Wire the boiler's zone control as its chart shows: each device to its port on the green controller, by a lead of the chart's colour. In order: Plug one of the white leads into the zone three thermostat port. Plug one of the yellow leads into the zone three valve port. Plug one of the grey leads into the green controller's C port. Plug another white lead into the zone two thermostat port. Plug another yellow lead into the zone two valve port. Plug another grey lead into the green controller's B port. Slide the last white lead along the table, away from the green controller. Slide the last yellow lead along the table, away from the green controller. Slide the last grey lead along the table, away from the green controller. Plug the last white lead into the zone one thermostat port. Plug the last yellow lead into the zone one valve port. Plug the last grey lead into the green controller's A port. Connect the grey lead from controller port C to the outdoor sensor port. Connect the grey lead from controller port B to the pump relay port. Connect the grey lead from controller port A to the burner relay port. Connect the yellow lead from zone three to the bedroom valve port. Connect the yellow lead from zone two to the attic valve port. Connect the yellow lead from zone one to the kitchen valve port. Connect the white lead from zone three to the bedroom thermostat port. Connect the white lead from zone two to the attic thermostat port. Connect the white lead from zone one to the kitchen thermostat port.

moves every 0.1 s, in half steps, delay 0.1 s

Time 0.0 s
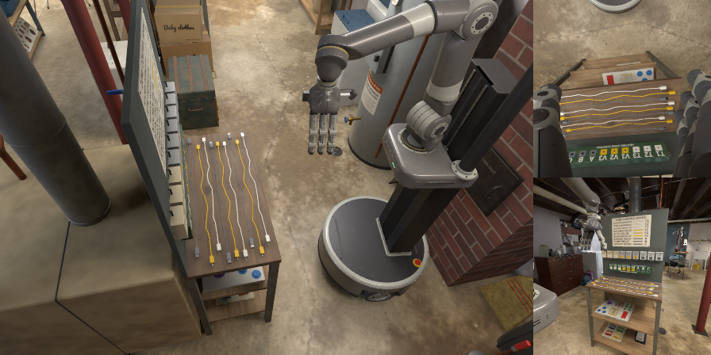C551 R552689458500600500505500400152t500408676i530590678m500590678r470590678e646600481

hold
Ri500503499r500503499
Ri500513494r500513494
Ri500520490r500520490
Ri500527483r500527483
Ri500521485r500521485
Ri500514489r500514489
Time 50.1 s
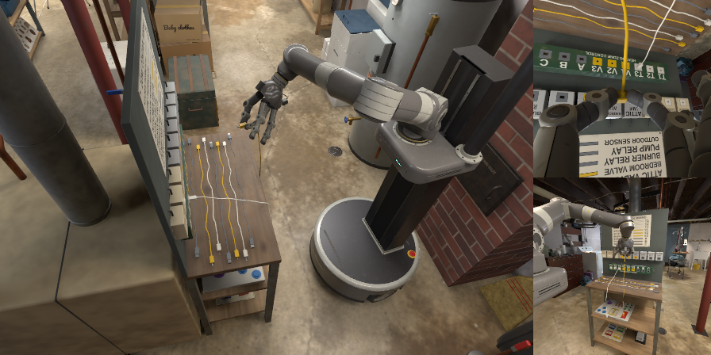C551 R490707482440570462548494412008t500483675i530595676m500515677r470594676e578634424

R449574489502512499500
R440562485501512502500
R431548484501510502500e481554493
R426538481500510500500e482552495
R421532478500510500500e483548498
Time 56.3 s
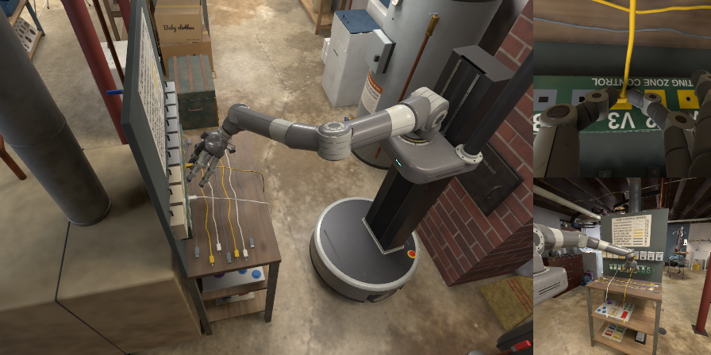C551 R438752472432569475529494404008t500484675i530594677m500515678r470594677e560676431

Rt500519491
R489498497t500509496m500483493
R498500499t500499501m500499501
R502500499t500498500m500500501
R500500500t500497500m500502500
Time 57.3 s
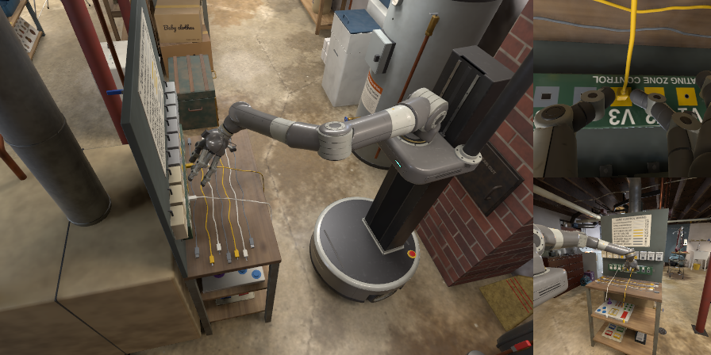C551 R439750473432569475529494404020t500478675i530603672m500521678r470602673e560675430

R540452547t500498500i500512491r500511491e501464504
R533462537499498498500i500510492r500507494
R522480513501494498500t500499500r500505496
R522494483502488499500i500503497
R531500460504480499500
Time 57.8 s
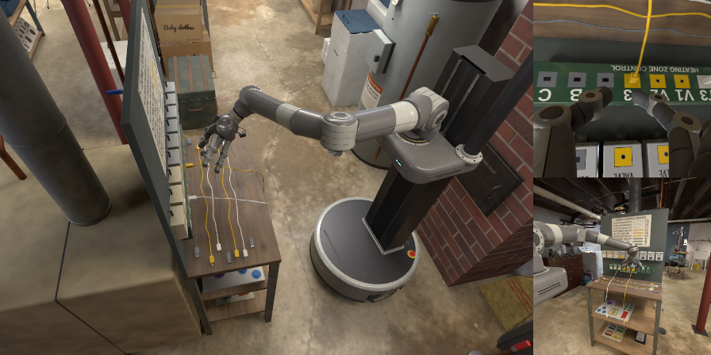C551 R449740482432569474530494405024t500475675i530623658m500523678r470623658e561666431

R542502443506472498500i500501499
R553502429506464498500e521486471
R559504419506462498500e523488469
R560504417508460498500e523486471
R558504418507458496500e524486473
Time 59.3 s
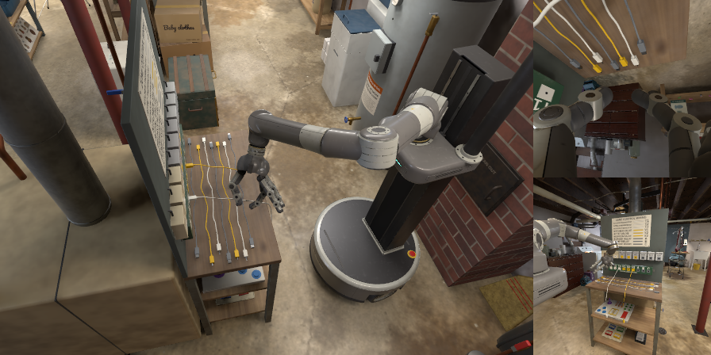C551 R494744418485580442598504481024t500475676i530625657m500523678r470624657e583659406

R510574460505460496500
R502580470506462498500
R500574477506468498500
R499558482504476499500
R499538490502484499500
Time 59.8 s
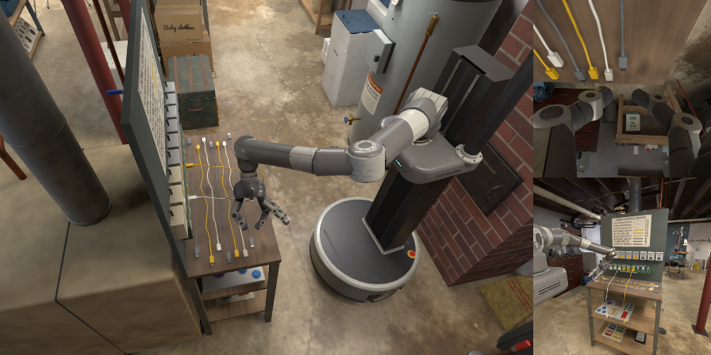C551 R498763407508584446598501518024t500475676i530625657m500523678r470624657e578673408

R498520494502492501500
R499508498
R500500500500500500500
R500498500
hold
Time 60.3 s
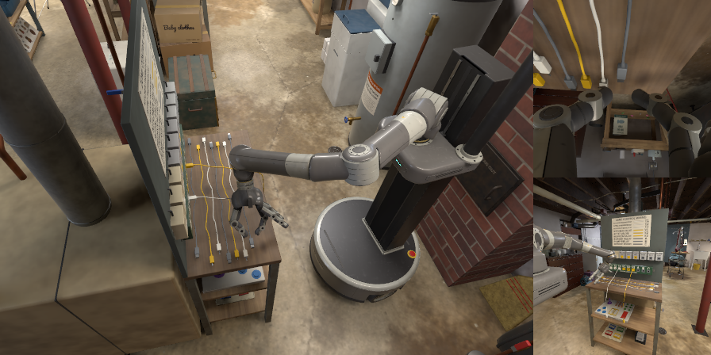C551 R498769406513585449597501526024t500475676i530625657m500523678r470624657e576677409

hold
hold
R498498501
hold
hold
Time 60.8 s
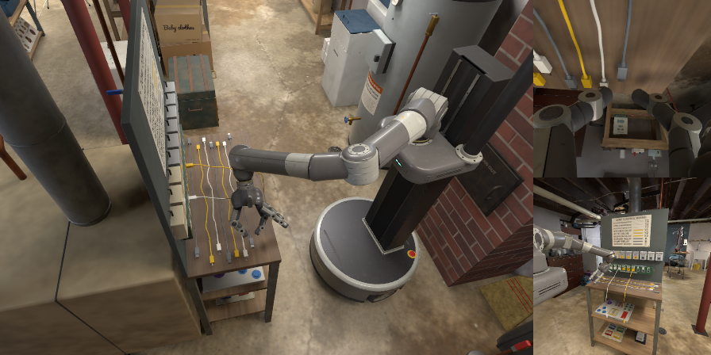C551 R498769406513585448597501526024t500475676i530625657m500523678r470624657e576677409

hold
R499514498e501518498
R499530498501498502500
R502540499
R500540500
R500534500
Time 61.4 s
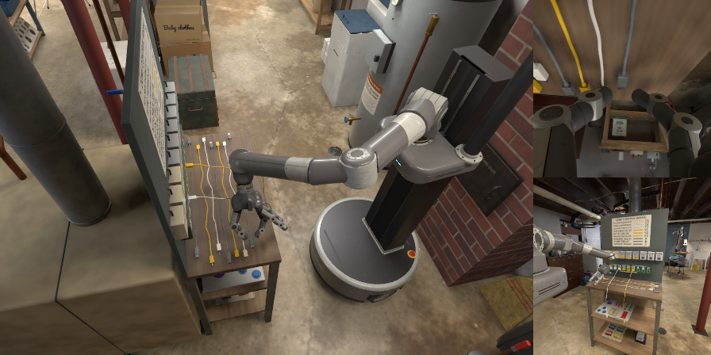C551 R498774405513585449596501527024t500475676i530625657m500523678r470624657e576682409

R500522500
hold
hold
hold
Rt500503500m500496500
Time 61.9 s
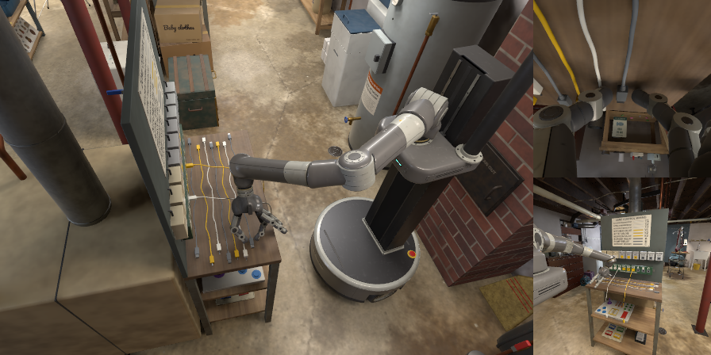C551 R498779405513585449596502526024t500476675i530625657m500523678r470624657e576685410

Rt500504500m500495500
R500502500m500495500
Rt500504500m500495500
Rt500504500m500495500
Rt500504500m500495500
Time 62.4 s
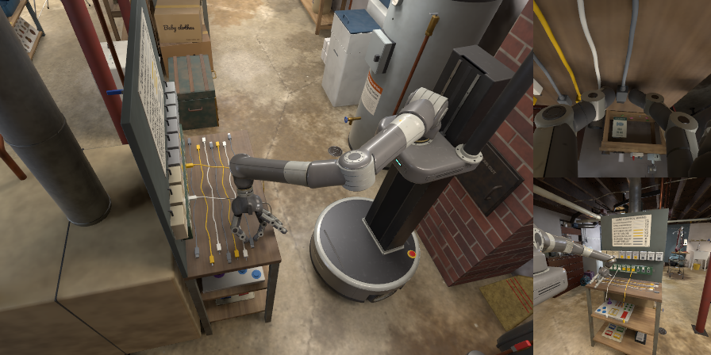C551 R497779405513585449596502526015t500479676i530625657m500518678r470624657e576685410

Rt500504500m500498500
Rt500501499i500498502m500497498r500498501
R502500499t500501499i500495504r500495504
R502492499i500494505r500494505
R502482499i500494505m500498500
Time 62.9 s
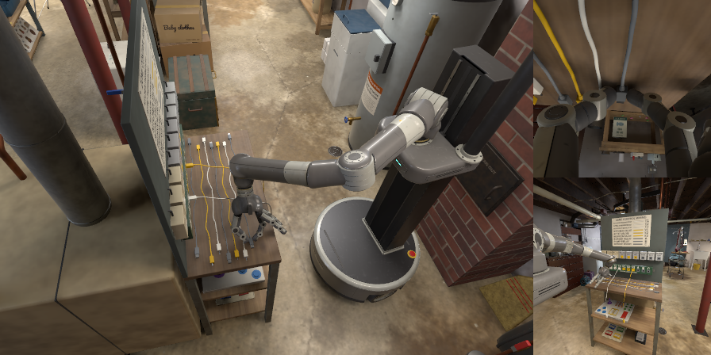C551 R498779405512585449596502526012t500480676i530623659m500515678r470622659e576685410

R513476501499500504500m500498500r500496503
R529476500498500509500
R556486499495500514500
R577498500493500521500i500499501r500499501e577494439
R587506499494500522500e585502439
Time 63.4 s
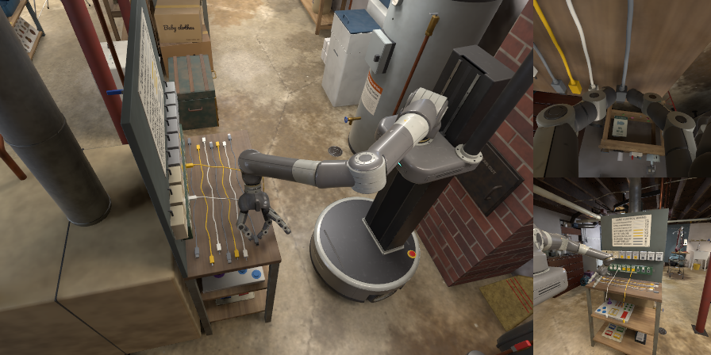C551 R504774405507585447596509526012t500480676i530617663m500515678r470616664e583680403

R585508499494498522500e578502452
R565516501494498516500e556504468
R540526501496500509500
R516524500494498502500
R504518501489494497500
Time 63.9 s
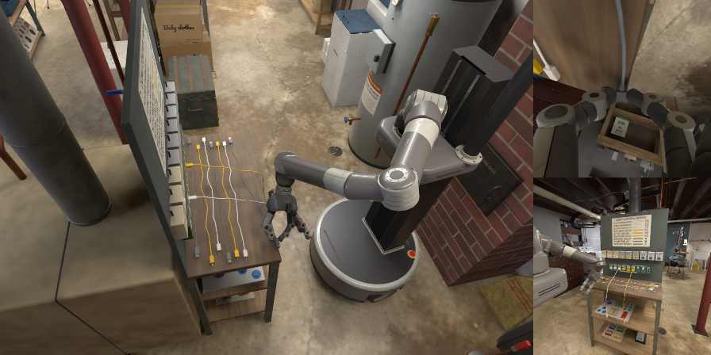C551 R523778405491581443593528525012t500480676i530616664m500515678r470616664e602682391

R497516505478490494500
R497516505471488491500
R497512505471490491500
R499510504475492492500
R499508502486494495500
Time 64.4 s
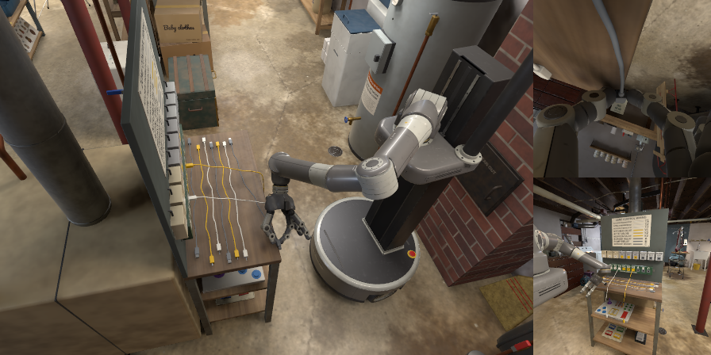C551 R524781405500568427592529527012t500480675i530616664m500515678r470615664e586680401

hold
hold
R499506498499500498500t500504499m500495498
Rt500510497i500498501m500485494r500498501
R499504498t500517493i500496503m500474488r500494504
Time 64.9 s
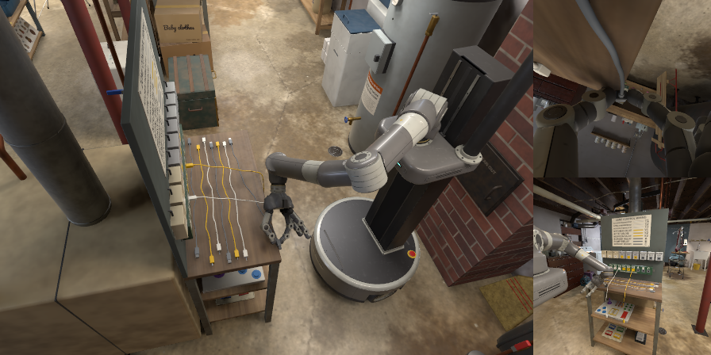C551 R523782406503563422592530527012t500480675i530616664m500515678r470615664e580681405

R502502499t500521491i500492505m500470484r500492505
R502492499t500521491i500492505r500492505e506498492
R502480499i500492505r500492505
R499470498t500516494i500492505m500478490r500492505
R498464494t500510496i500492505m500486494r500492504
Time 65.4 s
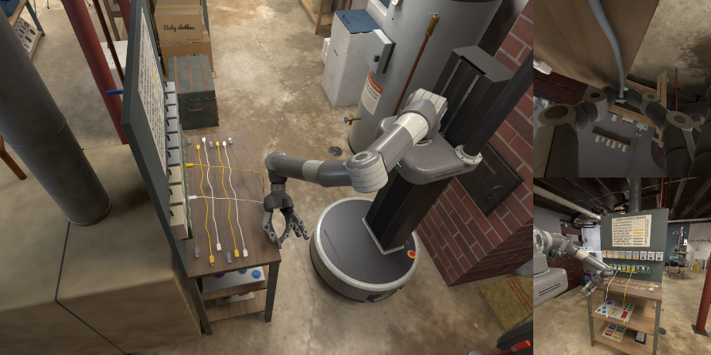C551 R524780405503563422592529527008t500482675i530607670m500513677r470606671e581679405

R496456487501502498500t500509497i500492504m500487495r500492504
R492444479503504495500i500495502r500494503
R490428470502504493500t500510496m500485493e525452485
R490414463502506491500t500513495i500497501m500482492
R488406458504506491500t500515494m500478490
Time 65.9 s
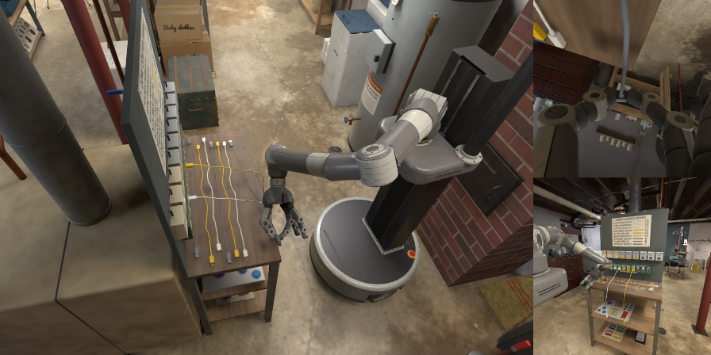C551 R522765401503564423593526525010t500481675i530597675m500514678r470595676e586669402

R486402458504506491500t500517493m500476488
R486400458502506491500t500519492m500472486e536438494
R486402458502506493500t500520491m500470484
R488404458502506493500
R488402458502506491500
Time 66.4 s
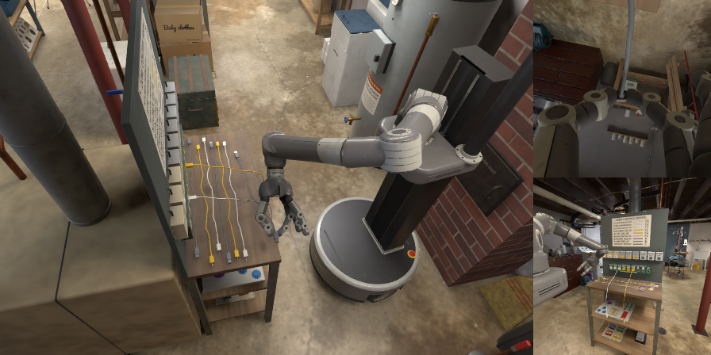C551 R518738389503566425597517519008t500482675i530595676m500514677r470595676e595651399

R486402458502506491500e528452505
R486402458502506491500
R488404456504506491500
R486402458502508491500
R486402458502508493500e516460514
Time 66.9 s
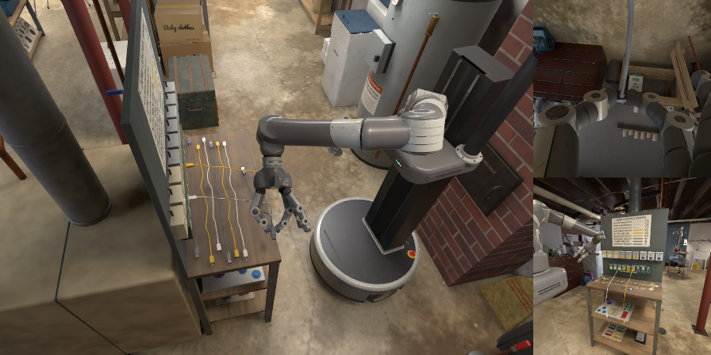C551 R515711377504568427599508513008t500482675i530594676m500514677r470595676e603636402

R488402458502506493500e513466515
R488404458502506491500e507468519
R487404460502506491500
R486404463502508491500
R486408471502510493500
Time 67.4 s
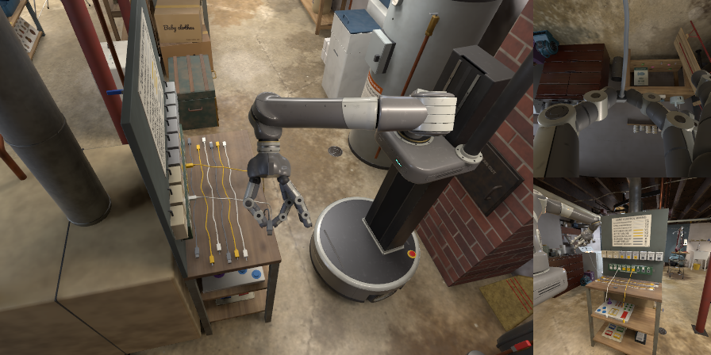C551 R511684365505570428600500507008t500482675i530594676m500514677r470595676e606626407

R484418494501512496500
R479432522499516496500e500480521
R476448554499522498500t500518492m500473486r500499500e504480515
R474460578499526498500t500512495i500498501m500481491r500498501e511476516
R473466590498526501500t500509497m500485494
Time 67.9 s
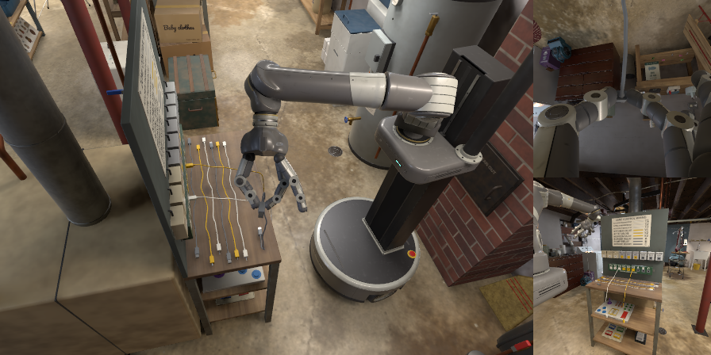C551 R505663368498571429600495492008t500482675i530594676m500514677r470594677e606619413

R470468595500528500500t500511496i500499500m500483493
R470468595500528500500t500510496m500485493
R470468595500528500500t500511496m500483493r500501499e502486514
R473470597502528499500t500510496m500485494r500500499e499490511
R472470593502528499500i500501500r500501499e497490513
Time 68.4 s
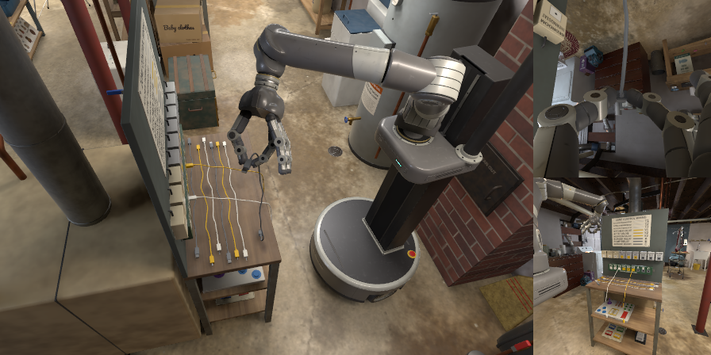C551 R497653394479570432594494466009t500482675i530593677m500514678r470593677e607612419

R473472584500526500500t500509496m500486494
R478476570500522500500
R485484550500514500500
R490490530501510502500t500509497
R494496514
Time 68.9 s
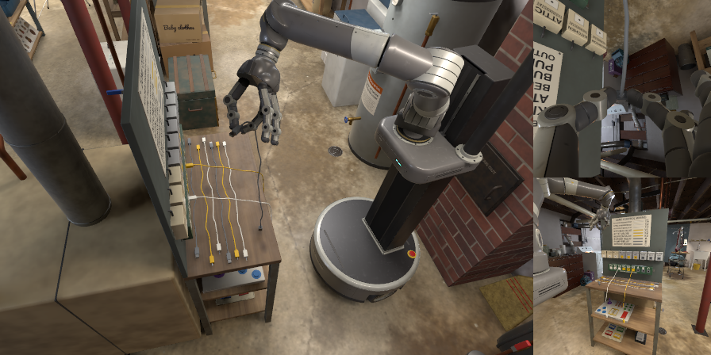C551 R491647415466570437584494446009t500482675i530594677m500514678r470594676e606610423

hold
R500500500502500499500
hold
hold
R502490499
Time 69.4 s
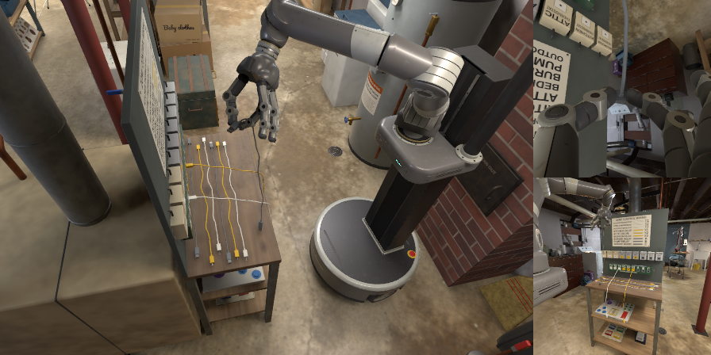C551 R490646417464570439583495444010t500481675i530594677m500514678r470594676e606610423

R500476500
R501452502
R502428501e499482525
R507416504e500480531
R512416507e504474536
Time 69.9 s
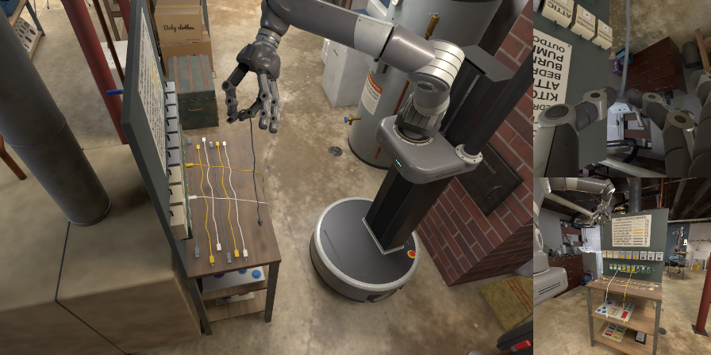C551 R490636417464571439583495444010t500481675i530594677m500514678r470594676e606607426

R516430514e509476531
R521450517
R524472520r500501500
R527490524
R528498534
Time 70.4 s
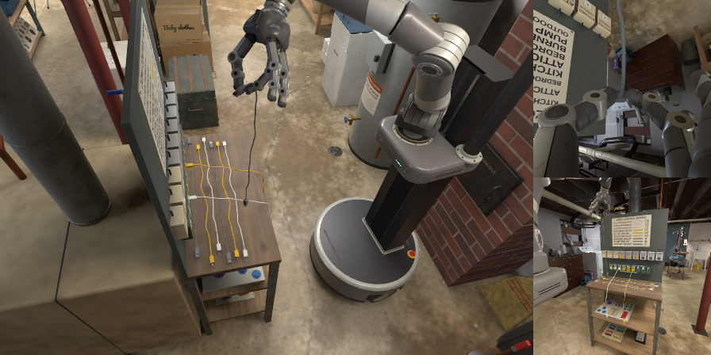C551 R495619421464571439583495444010t500481675i530594677m500514678r470594676e610601433

R526502541
R526502549
R525502553
R525500560t500510496i500501500m500485494
R525502568t500509496m500486494e504488522
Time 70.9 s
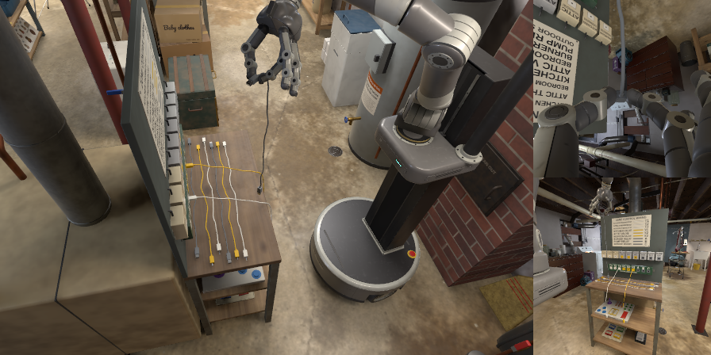C551 R503619433463570439583495444010t500481675i530594677m500514678r470595676e615597437

R525502576e501488525
R524502580e498486532
R524502587e496486538
R521502592t500510496m500485494e491486544
R516504595t500512495m500482492e486488547
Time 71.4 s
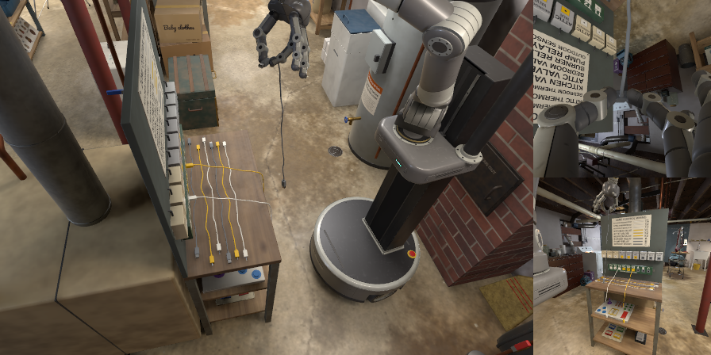C551 R510620454463570439583495444010t500482675i530595676m500514678r470595676e616593445

R510504597t500514494m500478490e479490553
R504504596t500516493m500475488e474494555
R499504596t500518492m500472486e467498555
R496504590t500520491m500469484e465504553
R495502588e459510549
